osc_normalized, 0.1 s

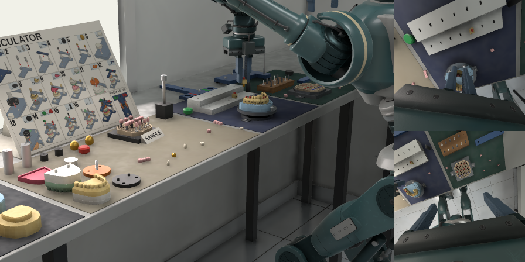R 325 -136 290, 0 0 -100, 0 -100 0, 110. L 397 138 100, -1 0 -100, -43 -91 0, 13. Base. Camera -822 1534 553, 67 -67 -31, -70 -71 0

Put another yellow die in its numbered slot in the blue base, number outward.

[0.000, 0.000, 0.000, 0.000, 0.000, 0.000, -1.00, -0.048, -0.018, 0.005, -0.001, 0.001, 0.112, 0.85, 0.000, 0.000, 0.000]
